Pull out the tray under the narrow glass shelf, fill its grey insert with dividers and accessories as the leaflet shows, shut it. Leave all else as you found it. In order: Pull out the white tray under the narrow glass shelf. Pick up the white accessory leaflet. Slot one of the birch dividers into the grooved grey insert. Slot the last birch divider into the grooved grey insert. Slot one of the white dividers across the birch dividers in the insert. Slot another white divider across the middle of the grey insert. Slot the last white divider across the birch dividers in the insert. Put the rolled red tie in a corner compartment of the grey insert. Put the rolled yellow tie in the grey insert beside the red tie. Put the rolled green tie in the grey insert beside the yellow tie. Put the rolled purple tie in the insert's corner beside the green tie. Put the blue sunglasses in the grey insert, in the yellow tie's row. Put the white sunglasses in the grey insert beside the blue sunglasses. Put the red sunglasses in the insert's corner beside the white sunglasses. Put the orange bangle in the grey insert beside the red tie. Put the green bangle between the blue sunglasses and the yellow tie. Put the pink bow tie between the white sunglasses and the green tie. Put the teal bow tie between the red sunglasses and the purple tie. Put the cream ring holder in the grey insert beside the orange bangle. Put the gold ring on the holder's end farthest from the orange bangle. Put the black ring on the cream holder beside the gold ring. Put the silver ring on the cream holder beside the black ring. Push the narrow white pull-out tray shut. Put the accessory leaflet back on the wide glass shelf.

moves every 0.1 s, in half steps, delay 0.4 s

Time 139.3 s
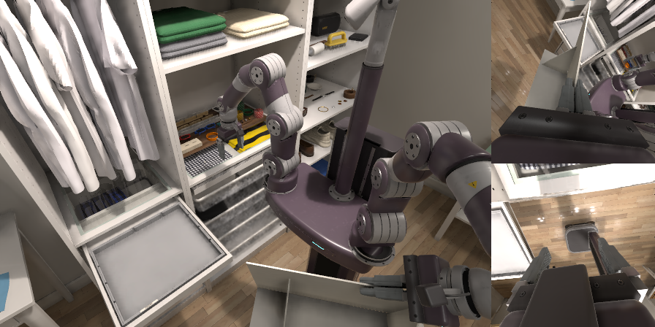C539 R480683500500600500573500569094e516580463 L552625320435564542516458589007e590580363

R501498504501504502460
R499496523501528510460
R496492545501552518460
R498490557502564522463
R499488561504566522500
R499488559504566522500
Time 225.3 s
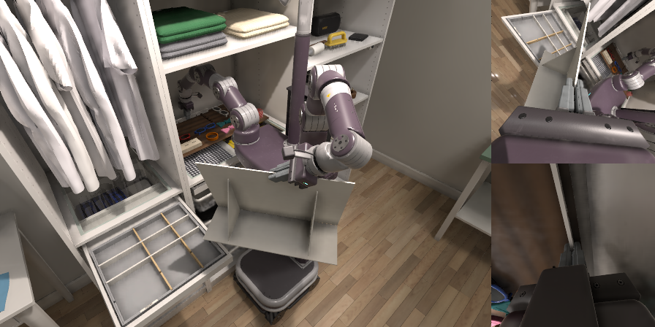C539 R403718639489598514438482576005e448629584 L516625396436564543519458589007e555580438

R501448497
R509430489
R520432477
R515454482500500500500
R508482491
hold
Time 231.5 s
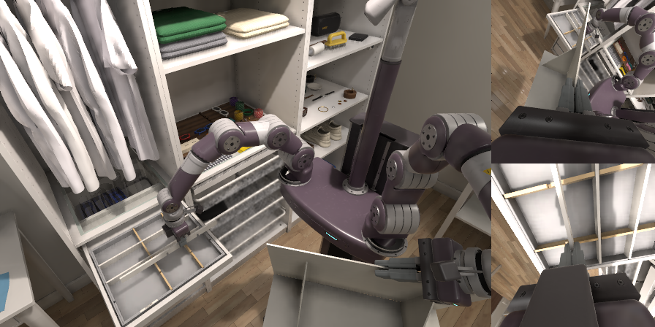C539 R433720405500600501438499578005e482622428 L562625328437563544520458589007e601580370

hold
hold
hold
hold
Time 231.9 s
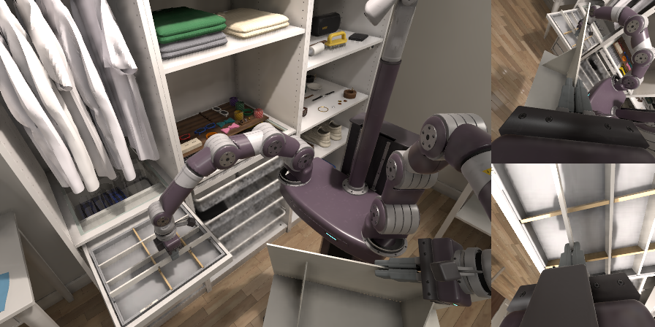C539 R430724400499600500438500578005e480627426 L562625329437564544520458589007e601580370

hold
hold
hold
hold
R501508497500498500500
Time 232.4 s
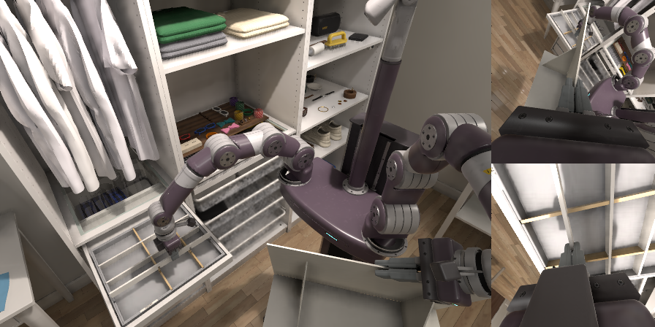C539 R430724400499600500438500578005e480627426 L562625329437564544520458589007e601580370

R503518495499496498500
R503524497
R502522499
R503524501
R503524501
R503524501
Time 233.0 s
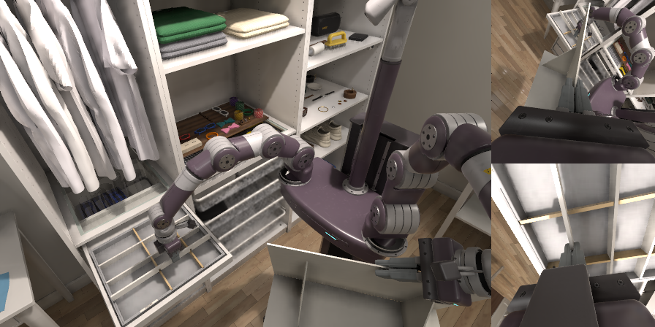C539 R430728399500600500436500577005e479630425 L562625329437564544520458589007e601580370

R501522502
R501512502
hold
hold
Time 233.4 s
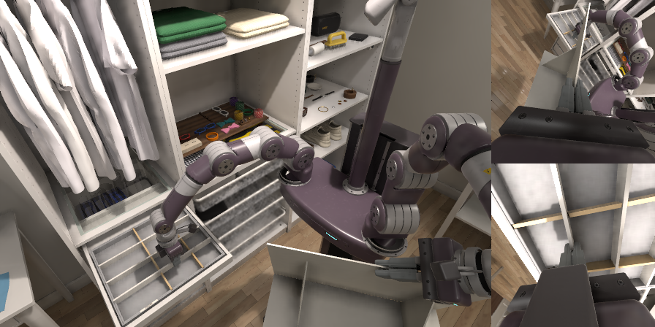C539 R430733399500600500436500577005e479633425 L562625329437564544520458589007e601580370

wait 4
R503502501500500500512
hold
R501500502
hold
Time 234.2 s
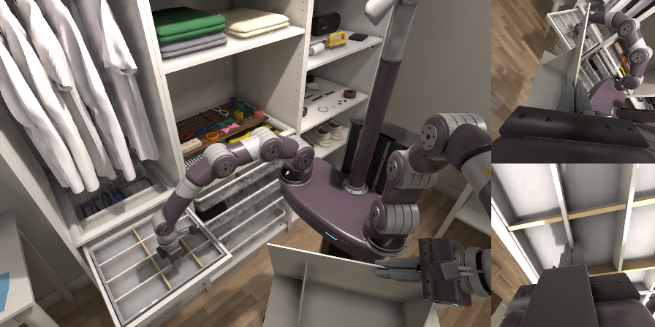C539 R430735399500600499436500577005e478635425 L562625329437563544520458589007e601580370

hold
hold
hold
hold
R503496501
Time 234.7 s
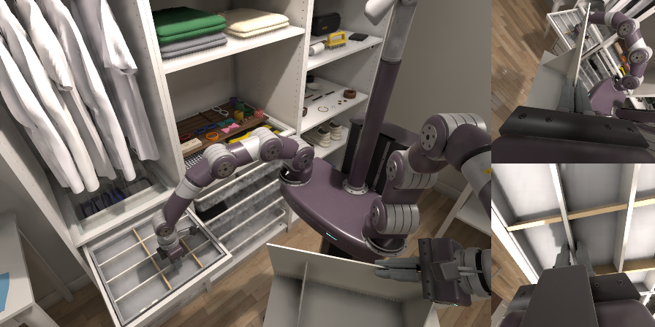C539 R430736399500600499436500577017e478635425 L562625329437564544520458589007e601580370

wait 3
R501458502
R503420508500502500500
R516414535500514500500
R531430566500530500500
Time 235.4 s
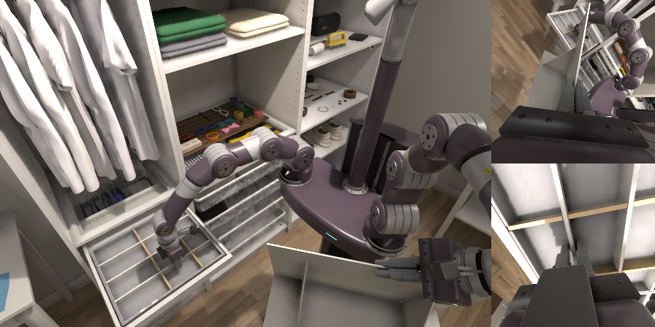C539 R430735399500600499436500577017e478635425 L562625329437563544520458589007e601580370

R543452595502544499500
R550472616502552499500
R554480627502556499500
R556482627502558499500
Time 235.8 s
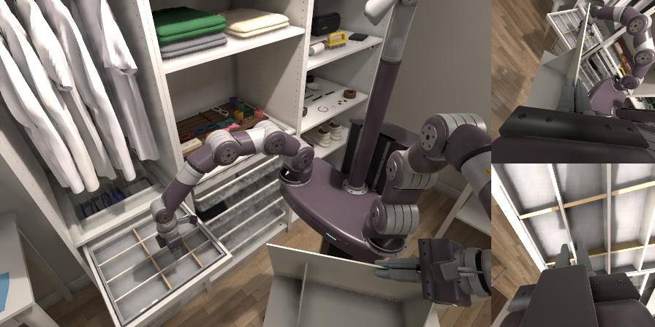C539 R433720405499600499445500584017e483620430 L562625329437563544520458589007e601580370

R559482624504558499500
R563482624504558499540
R565484624502558499540
R566486621502558499540
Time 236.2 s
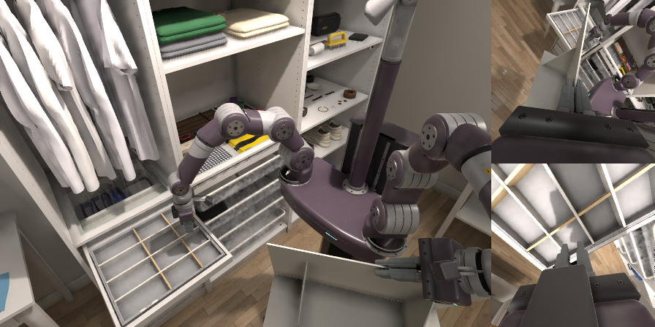C539 R444715431498600500482500598017e490606444 L562625329437564544520458589007e601580370

R570486620502556499525
R571486617502558499500
R575486616504558501500
R576488613504558501500
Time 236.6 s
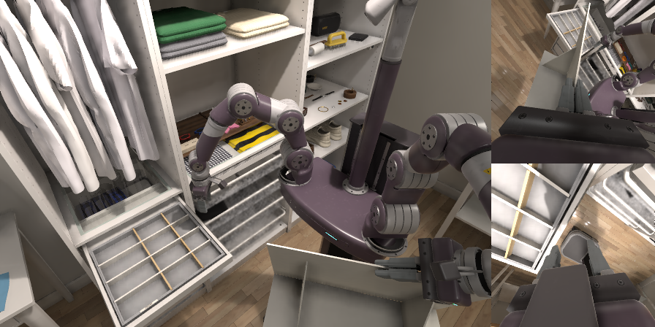C539 R456712453498600500519500598063e496600455 L562625329437564544520458589007e601580370

R578490613503558501500
R578490613503558501500
R580488612504558499500
R578488613504558499500
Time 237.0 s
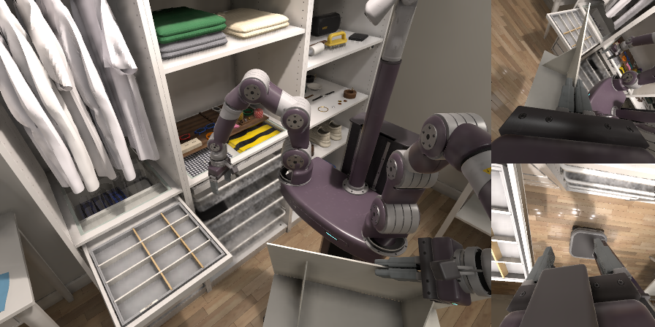C539 R473709481498600501563500578079e509593470 L562625329437564544520458589007e601580370

R578490613502558499500
R580490612502558499500
R579490615504558499500
R577490615504558499500
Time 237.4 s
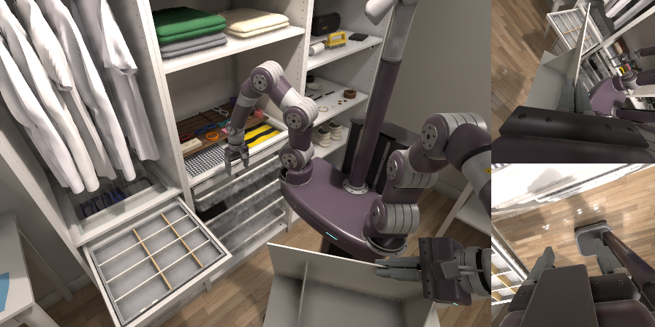C539 R487707502497600502587501550079e517591478 L562625329437564544520458589007e601580370

R571490615504562499500
R566490619504566499500
R554490623504562501500
R540490626504558501500
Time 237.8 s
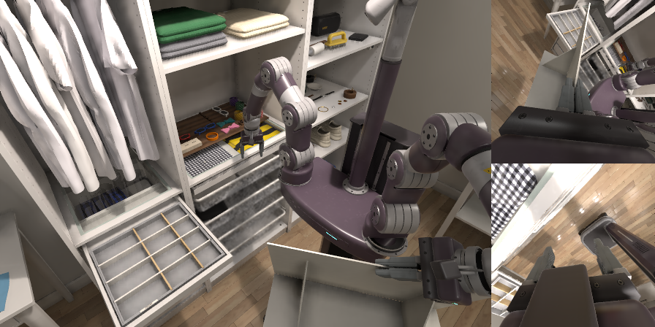C539 R504705526497600503600503509079e525591488 L562625329437564544520458589007e601580370

R516492630503556501500
R496494632503556501500
R480494634503556501500
R470496624503554501500
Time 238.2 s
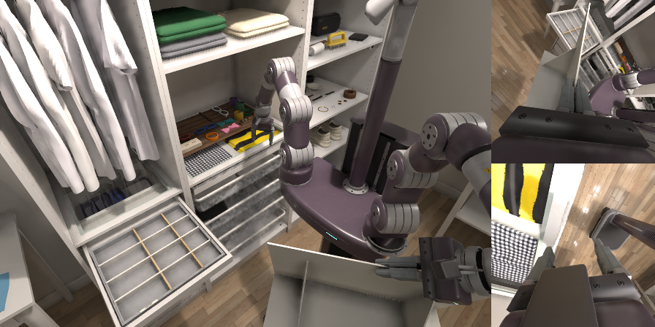C539 R516703552498600505593504464079e530595501 L562625329437564544520458589007e601580370

R479498577504534501500
R493498528
hold
R501496497503500501500
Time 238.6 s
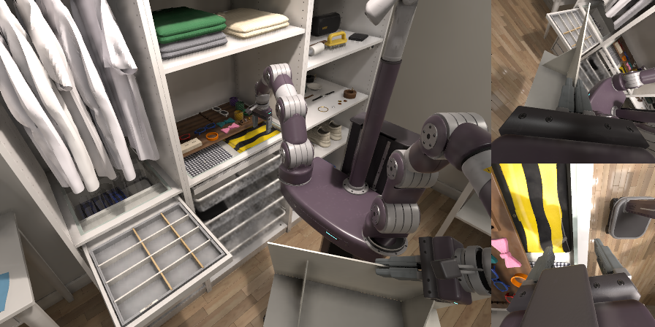C539 R515702579498600505571504430079e529607517 L562625329437564544520458589007e601580370

R499498498
hold
B495494500
B487484501
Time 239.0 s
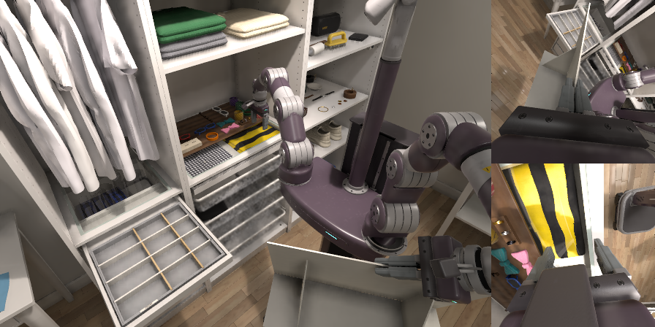C539 R513702586499600506563506423079e528613523 L562625329437564544520458589007e601580370

B478474501
B471465501
B465458501
B462454502
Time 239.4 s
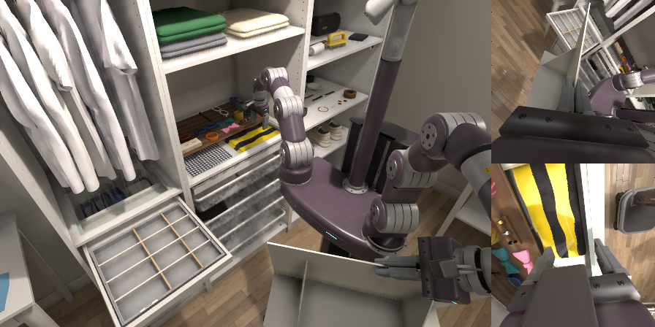C539 R513701587499600507563507423079e528613524 L562625330437563545520458588007e601580371

B461454502
B463456501
B467460501
B473467501
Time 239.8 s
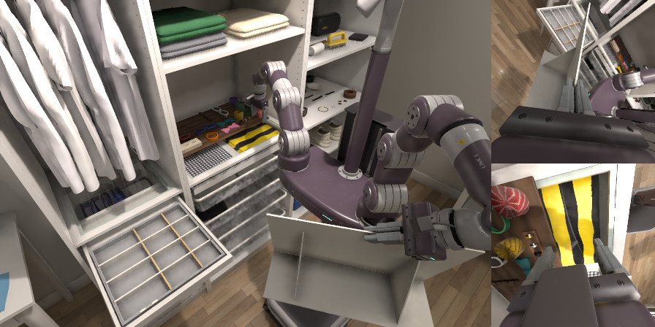C539 R513702608499600507564506423079e528613542 L563625352437564544520458589007e602580390

B480477501
B490488501
hold
hold
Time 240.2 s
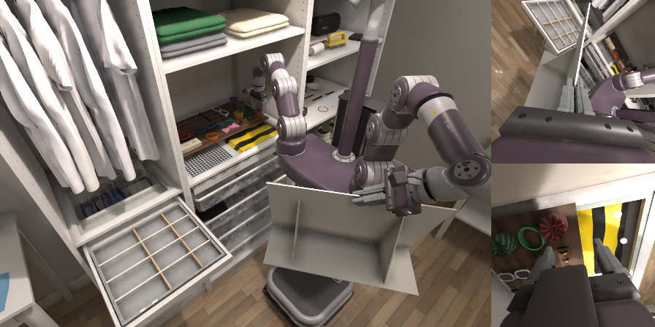C539 R513702635498600506564506423079e528613570 L564625378436564543519458589007e603580418

hold
hold
hold
hold
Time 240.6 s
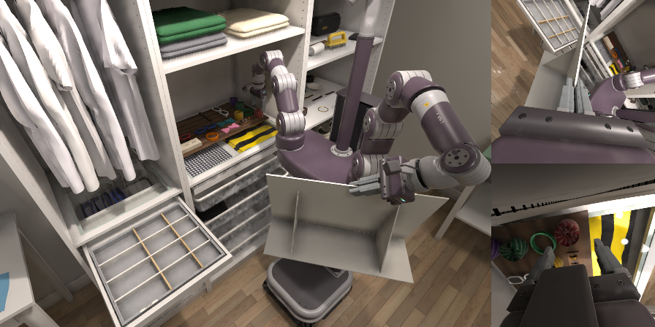C539 R513702638498600507564506424079e528612574 L564625381436564544519458589007e603580422

hold
hold
R504522520499502503500
R506546544
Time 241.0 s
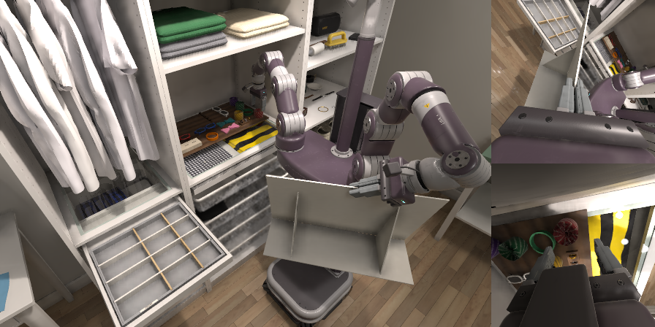C539 R513702638498600507564506424079e528613574 L564625382436564543519458589007e603580423

R505556536496502501500
R502548514496502499500
R500528500
R501506496500500500500
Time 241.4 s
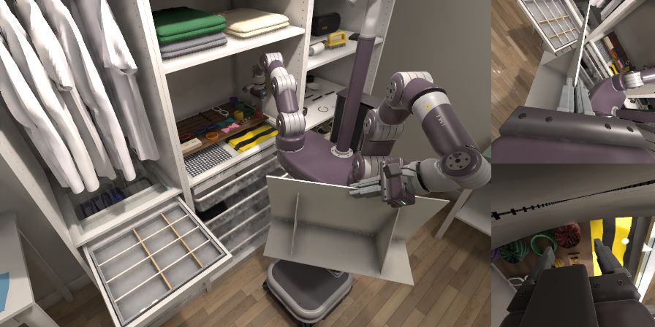C539 R513705641498600506563506423079e528615576 L564625381436563544519458589007e603580423

R501498496
hold
hold
R500498500500500500464
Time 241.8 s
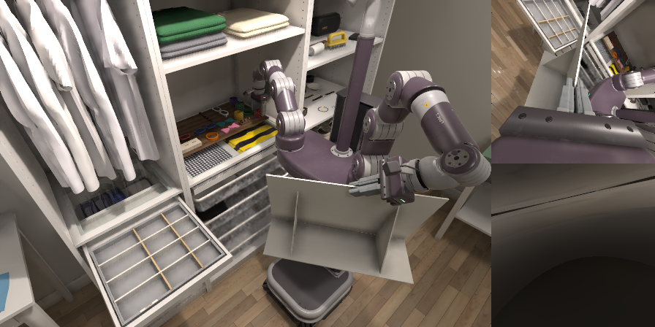C539 R513714644498600503563504422079e528625582 L564625381436564543519458589007e603580422

hold
hold
hold
hold
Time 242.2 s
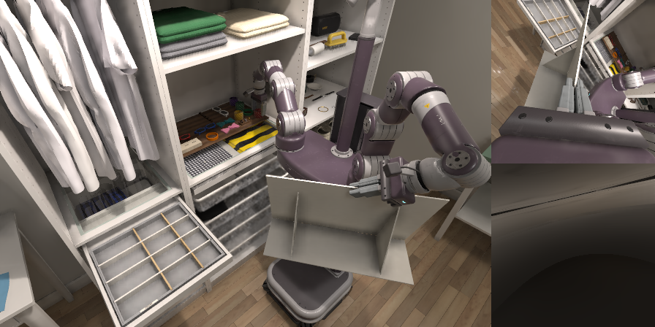C539 R513714644498600503563504422079e528626582 L564625381436564544519458589007e603580423

hold
hold
R499476498504500501496
R501450496507500502500
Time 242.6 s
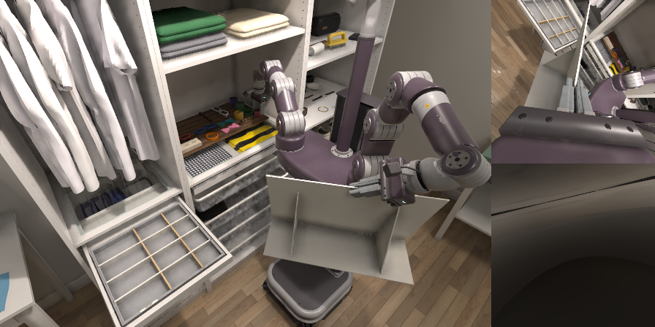C539 R513713644498600503563504422046e528626582 L564625381436564544519458589007e603580423

R504428480
R508426466
R506450473
R503482489
hold
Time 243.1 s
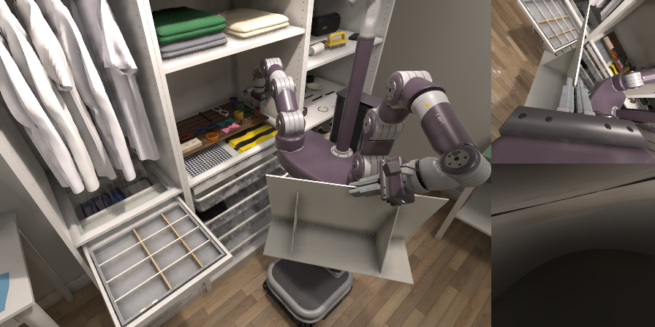C539 R513709644497600506563506422046e528621580 L564625382436564543519458589007e603580423

R500498500
hold
R501496497502500499500 B500501500
B501509500
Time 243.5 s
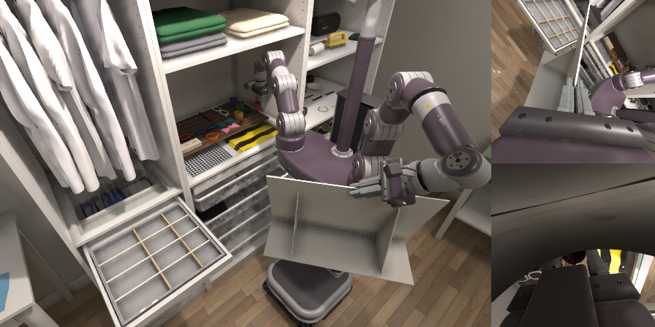C539 R515699639497600506563507422045e529613575 L564625381436563544519458589007e603580423

R501498496 B504523499
B505534498
B505535498
B504525499
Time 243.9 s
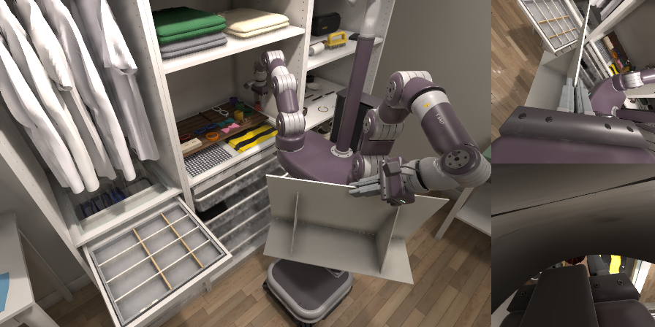C539 R515699640497600506563507422045e530613575 L564625381436564543519458589007e603580422

hold
R488512515
hold
hold
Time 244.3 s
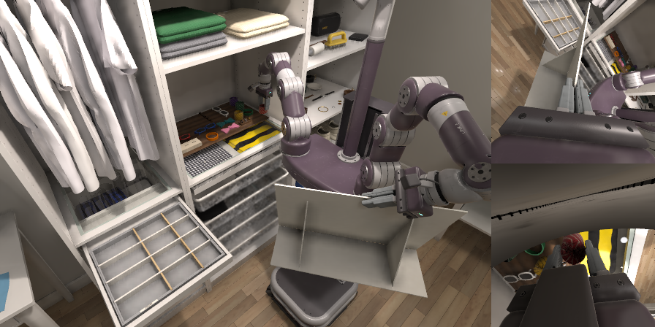C539 R522698629497600507562507422045e536612564 L570625370436563544519458589007e609580411

hold
hold
hold
hold
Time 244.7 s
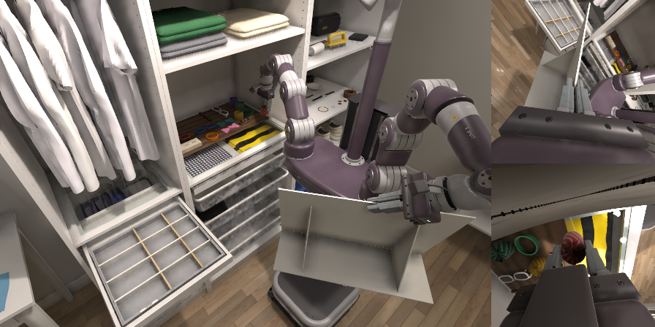C539 R522700628498600506562506422045e537613562 L570625370437564544519459589007e610580410

hold
hold
R515498444500486500500
R533498390499474498500
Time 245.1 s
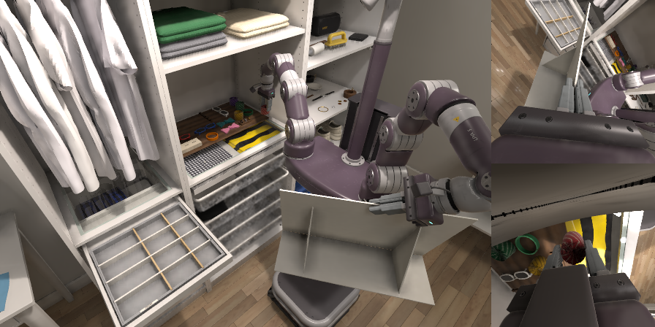C539 R523698626497600507562507422045e537612562 L572625367436563544520458589007e610580409

R539496365499468498500
R537496363497468499500
R534500367497468497500
R529502370497466497500
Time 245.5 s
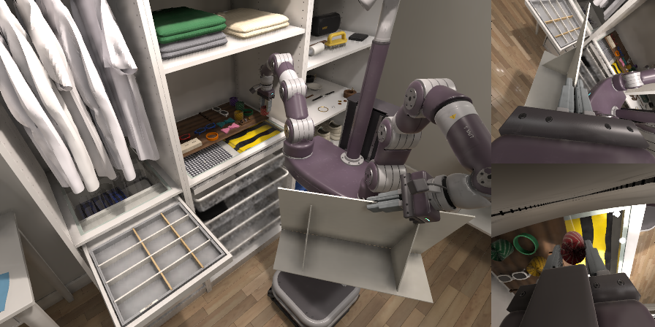C539 R525700620497600507568507427045e539605555 L571625369436564544519458589007e610580410

R517504368497466497500
R503504364497466497500
R487504365497464497500e499468429 Le499502498
R471506368497462497500e491468442 Le499504498
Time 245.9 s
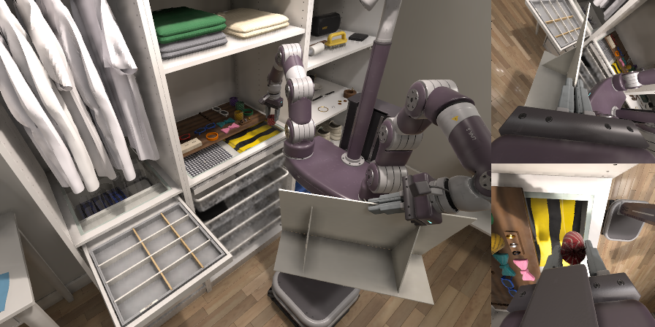C539 R532700592497600507583506445045e544593537 L571625368436563544519458589007e610580410

R455508376496464499500e483472455 Le499504498
R442508382496464499500e482484458
R431510386496466499500e476492460
R424510391496466501500e471500463
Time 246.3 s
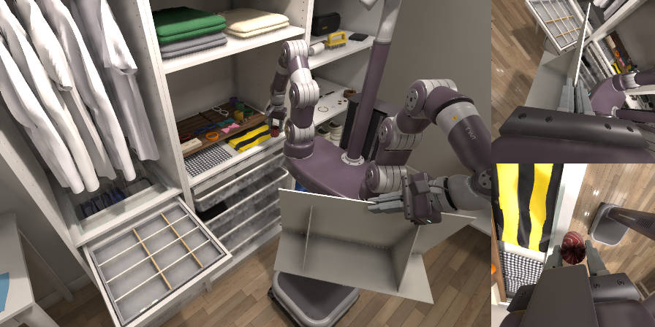C539 R532701567498600506594504465045e544587524 L571625368436563544519458589007e610580410

R422510391496466501500e466504467
R420510392496468501500e460508467
R419510390496468501500e453510467
R419512390494466500500
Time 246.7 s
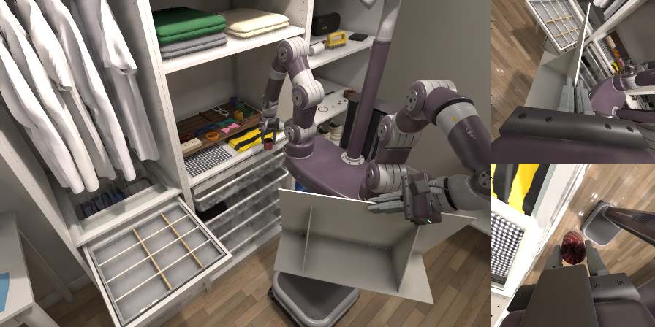C539 R521703542499600505600502491045e540583514 L571625368436564544519458589007e610580410

R422512391494466500500
R424512391494468502500
R425510388494468502500
R425510388496468499500
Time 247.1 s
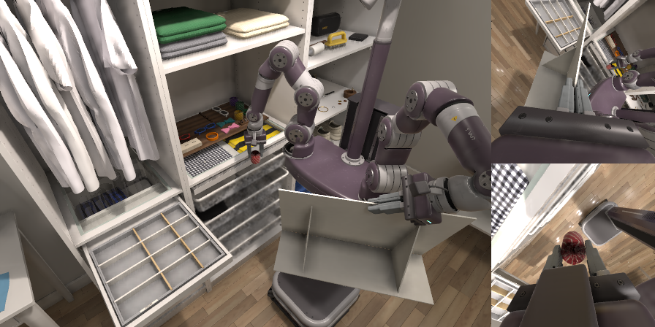C539 R503705519499600505599500515045e531585506 L571625368436563544519458589007e610581410

R426510385496468499500
R429512387496468501500
R430510384496466501500
R436510382496464499500
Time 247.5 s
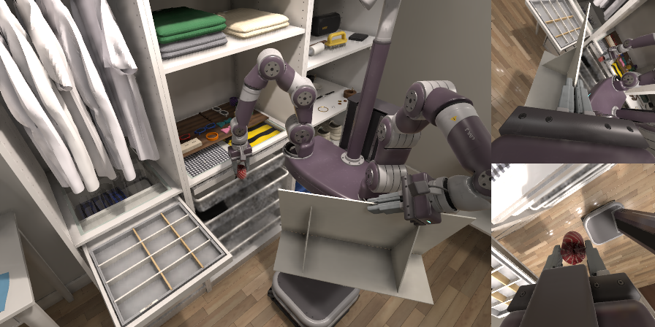C539 R487707496499600503592500538045e519588496 L571625368436564544519458589007e610581410

R443510380496464499500
R449510378496464501500
R458508373496466501500
R467506370496468501500
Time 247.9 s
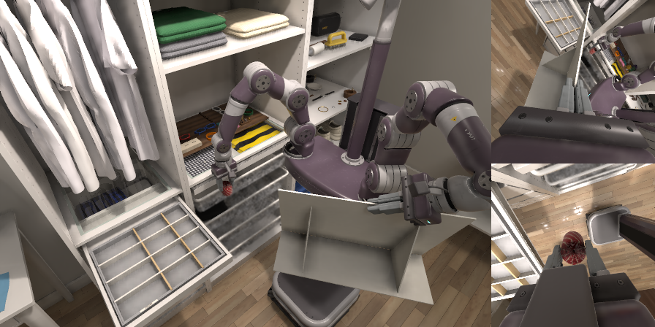C539 R471710471499600502580499560045e509595483 L571625368436564544519458589007e610581410

R481506367496470501500
R492506368496468501500
R498506379496468501500
R498510393496472499500
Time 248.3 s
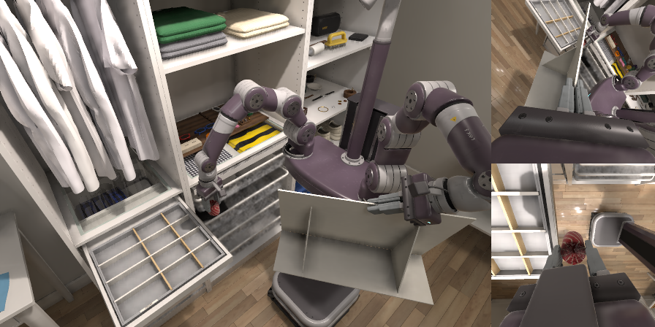C539 R460712445499600501562499578045e502605469 L571625368436564544519458589007e610581410

R500516430496482499500
R501522466
R501514489
hold
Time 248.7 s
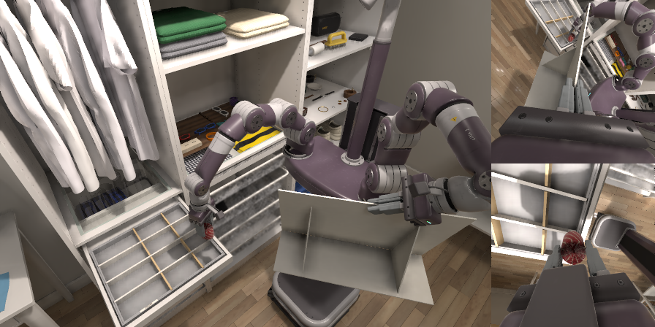C539 R457714415499600500540500592045e500620452 L571625368436563544519458589007e610581410

hold
hold
hold
R503518501503500501500
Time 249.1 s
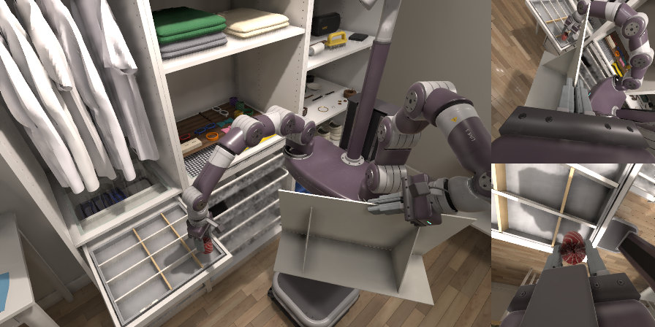C539 R457718408500600499535501594045e500624449 L571625368436563544519458589007e610581410

R504536501504500501500
R504540499
R500536500
R501534504
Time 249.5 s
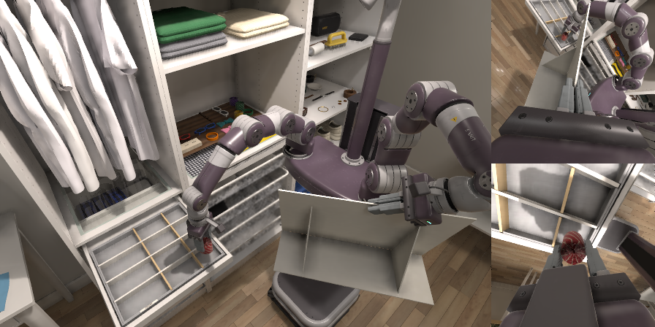C539 R457718408499600499535501594045e500624449 L571625368436563544519458589007e610581410

R501530504
R501516504
R501504502
hold
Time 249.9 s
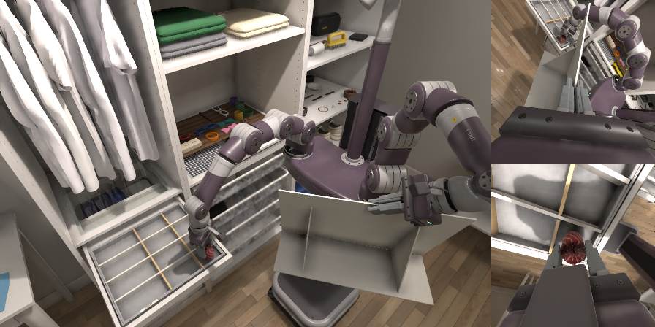C539 R457727407499600501535499594045e499630447 L571625368436563544519458589007e610581410

hold
hold
R501498504500500500519
hold
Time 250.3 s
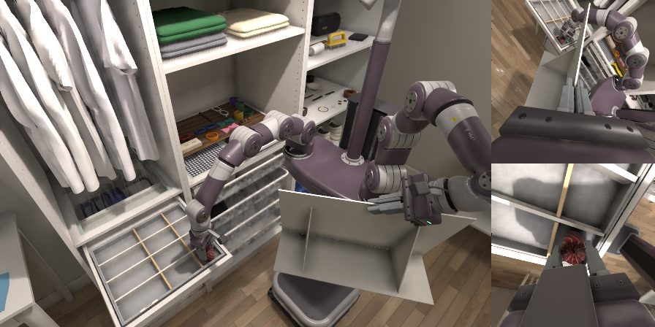C539 R457730407499600501535500594045e498633446 L571625368436563544519458589007e610581410

hold
hold
hold
hold
R499458504
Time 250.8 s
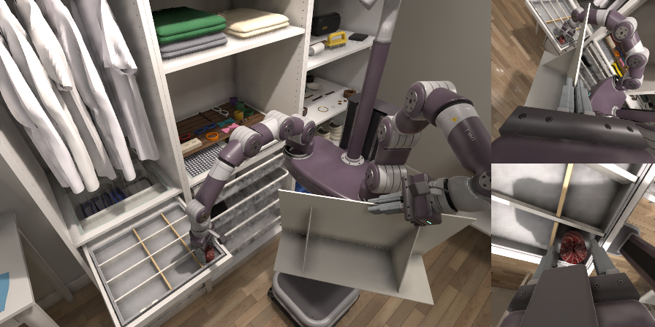C539 R457730407499600501535500594064e498633446 L571625368436563544519458589007e610581410

R501424515500502500500
R501428561500514500500
R504452608500526500500
R506468633500530500500
R509476640502532499500
R517478640504532499500
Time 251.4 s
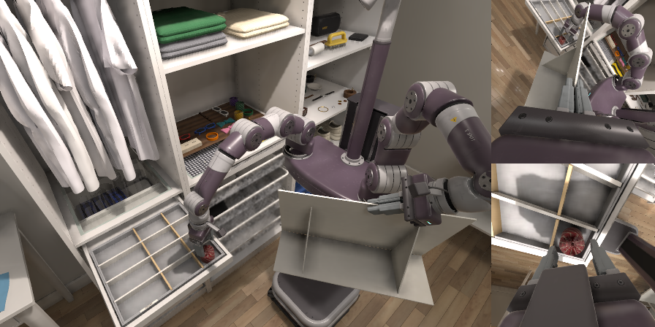C539 R457721410499600500537500593064e499626448 L571625368437563544520458589007e610580410

R529480638504530499515
R542482633502532499500
R552482632503534501500
R562484629503536501500
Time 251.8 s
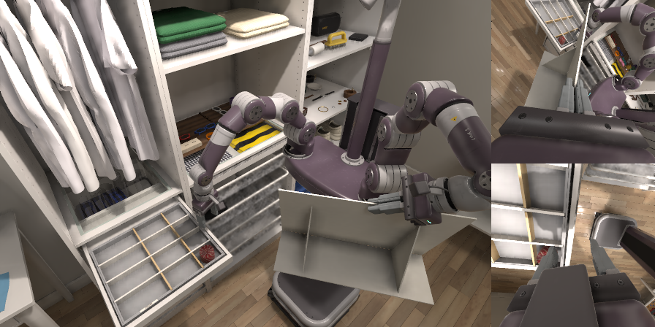C539 R459714437499600500557501582064e501610463 L571625368437564544519458589007e610581410

R567486625502536499500
R570488622504534499500
R572488621504532499500
R574488621503532501500
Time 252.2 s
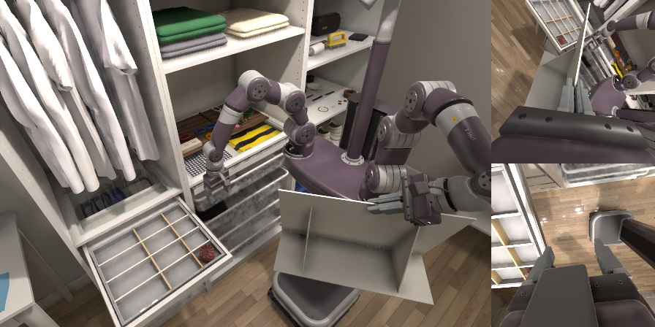C539 R468711465498600501575501566079e506599479 L571625368437564544520458589007e610581410

R576488620503532501500
R576488620504532499500
R574488621504534499500
R571490620504534499500
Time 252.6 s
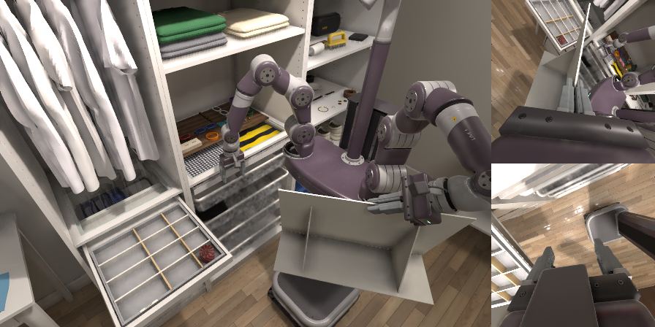C539 R482708491498600501589501546079e515591493 L571625368437564544520458589007e610581410

R568490621504534499500
R557490627504534499500
R546490632504534501500
R533492637504534499500
